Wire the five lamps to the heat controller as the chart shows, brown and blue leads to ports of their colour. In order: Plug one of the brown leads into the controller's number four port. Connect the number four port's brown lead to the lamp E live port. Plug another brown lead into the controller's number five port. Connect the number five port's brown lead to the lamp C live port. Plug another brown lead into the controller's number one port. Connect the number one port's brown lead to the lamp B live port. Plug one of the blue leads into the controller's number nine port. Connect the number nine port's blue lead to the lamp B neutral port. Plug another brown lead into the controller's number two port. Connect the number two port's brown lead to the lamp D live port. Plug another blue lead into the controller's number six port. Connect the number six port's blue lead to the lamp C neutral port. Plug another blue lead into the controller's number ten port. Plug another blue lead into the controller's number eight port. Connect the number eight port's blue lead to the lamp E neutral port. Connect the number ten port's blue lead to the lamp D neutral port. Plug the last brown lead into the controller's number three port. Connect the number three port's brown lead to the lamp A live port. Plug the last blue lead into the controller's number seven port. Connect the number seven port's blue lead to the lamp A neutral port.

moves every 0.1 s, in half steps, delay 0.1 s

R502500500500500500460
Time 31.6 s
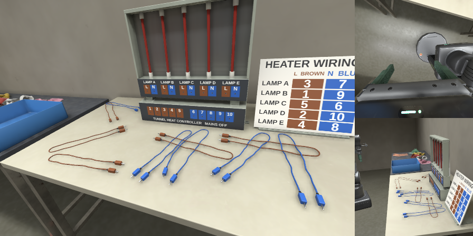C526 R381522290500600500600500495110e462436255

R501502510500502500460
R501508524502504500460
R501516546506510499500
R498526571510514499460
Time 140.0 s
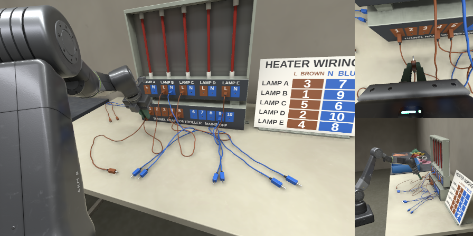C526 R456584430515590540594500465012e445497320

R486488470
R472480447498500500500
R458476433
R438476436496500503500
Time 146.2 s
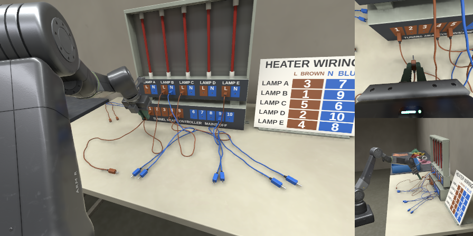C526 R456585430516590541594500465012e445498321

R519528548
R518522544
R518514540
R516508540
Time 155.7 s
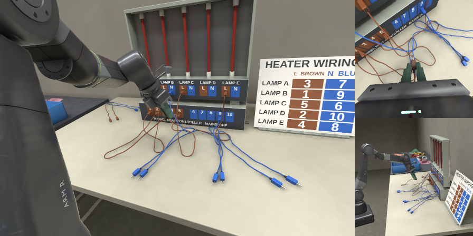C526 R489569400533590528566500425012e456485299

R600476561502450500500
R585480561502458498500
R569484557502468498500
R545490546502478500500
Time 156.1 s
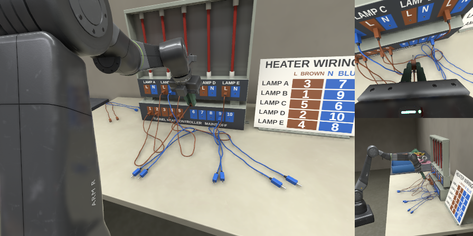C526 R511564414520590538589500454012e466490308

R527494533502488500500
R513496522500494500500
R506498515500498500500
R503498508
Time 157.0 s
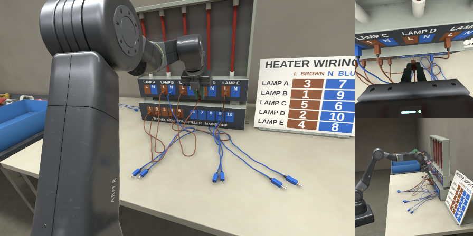C526 R519563424515590541593500464012e472496317

hold
hold
hold
R498498498
R496498499
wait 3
R507500517500498500500
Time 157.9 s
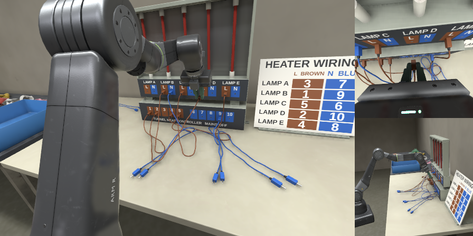C526 R519563424515590541593500464012e471496317

R513500535
R513502536
R510498527
R507496519
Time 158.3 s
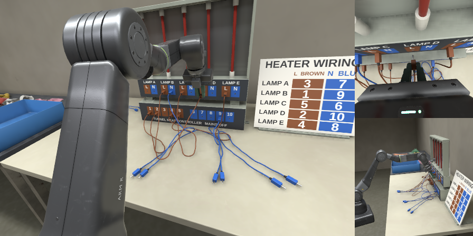C526 R521564432515590541594500465012e474502324

R507498517
R507498517
R507498517
R505498520
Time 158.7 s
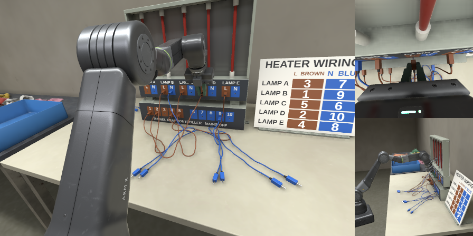C526 R523563435515590540594500465012e475504327

R505498520
R505500518
hold
hold
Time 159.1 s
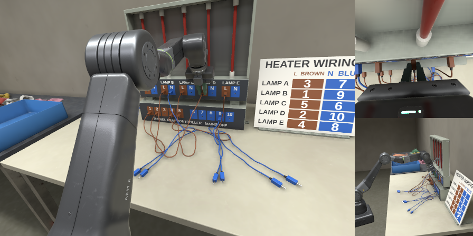C526 R523563437515591539594500465012e476508330

R501498504
R498498498502498500500
R497498496500498500500
hold
hold
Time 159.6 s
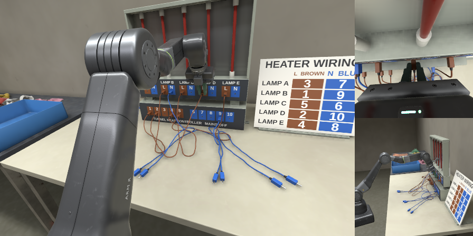C526 R524563437514591540594500465012e475507330

hold
R498498498500500500500
hold
hold
R497498496500500500515
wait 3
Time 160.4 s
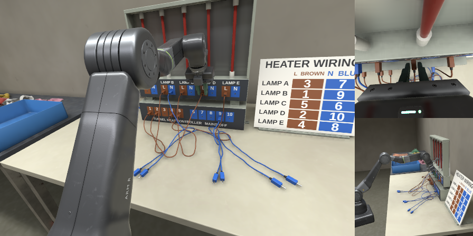C526 R523563436515591539594500465027e475507329

hold
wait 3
R497492490
R491484481500496500500
R485476466500492500500
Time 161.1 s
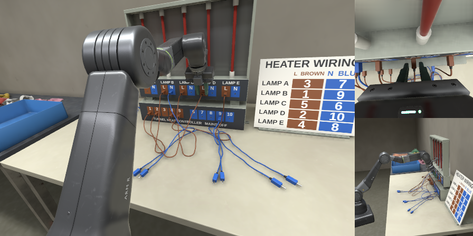C526 R523562435514591539594500466027e475506329

R477474453500486500500
R468476444500472500500
R459486439500458500500
R451502438500442500500
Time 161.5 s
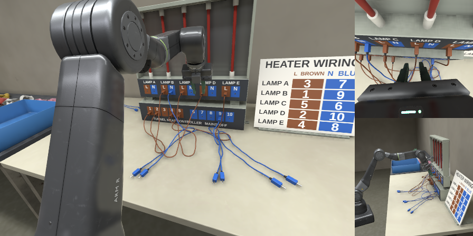C526 R517558425508591542598500482027e473497319

R445514441500430500500
R443520443500426500500
R441524442498424500500
R441524442498422500500
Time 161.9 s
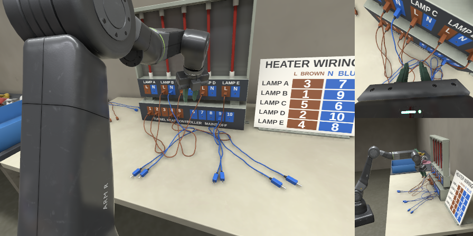C526 R504562410483591539591499541027e472490306

R441522442500422500500
R441524442498422500500
R441524442498422500500
R441524444498422502500
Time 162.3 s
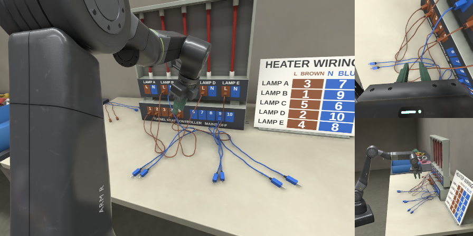C526 R491568398464591522552499586027e471489304

R443522441498422500500
R443522441500422500500
R441522442500422500500
R441524442498422500500
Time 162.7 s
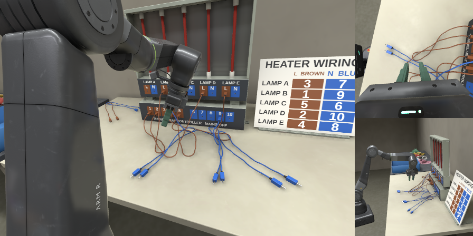C526 R478573385458591498494499600027e468488305

R443524443498424500500
R443524443500426500500
R445524443500428500500
R450530449500438500500
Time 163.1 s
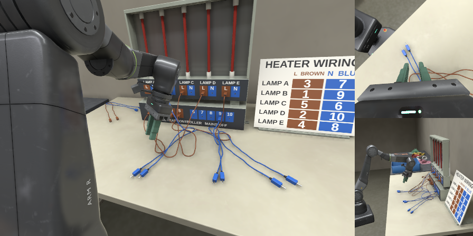C526 R466579373466591475440500580027e461488305

R457534456500452500500
R467534464500468500500
R476530473500480500500
R485522482500490500500
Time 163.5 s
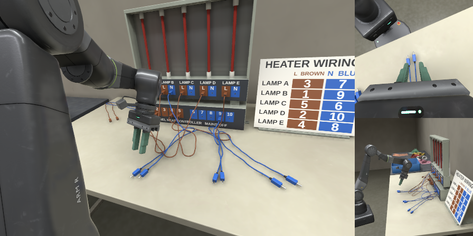C526 R458586365474591467421500561027e456488305

R490514487500494500500
R495508493
R497504494
R497502496
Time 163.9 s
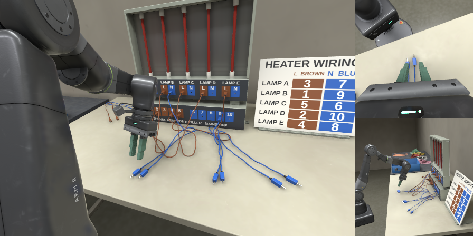C526 R457589363475591466419500559027e456488305

hold
hold
hold
R499510496500500500494
R495522495
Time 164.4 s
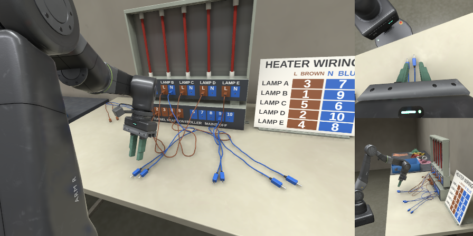C526 R456589363475591466419500559027e455488305

R491536495500502500500
R491546493500504500500
R493544493
R495532495
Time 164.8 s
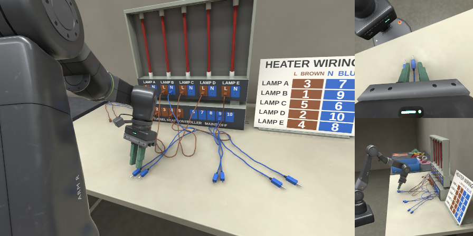C526 R455598362475590466420500560021e455489308

R497520494
R499512496
R500506498
hold
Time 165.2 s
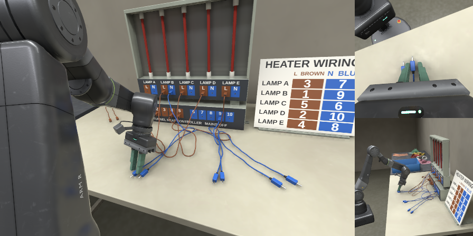C526 R454603362475591466420500560021e455491311

hold
R500498498500500500479
hold
hold
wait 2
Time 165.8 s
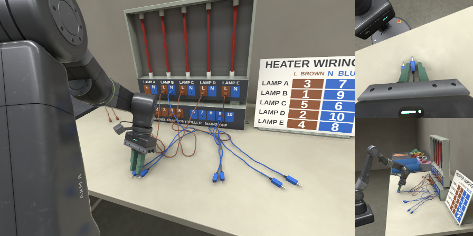C526 R454603361475591466420500560012e455491311

hold
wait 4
R502500500
hold
hold
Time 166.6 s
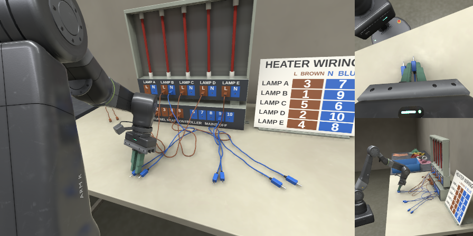C526 R454603362475590466420500560012e455491311

hold
R500490498502502500500
R502478498502504500500
R502460500500508500500
R505444503500516500500
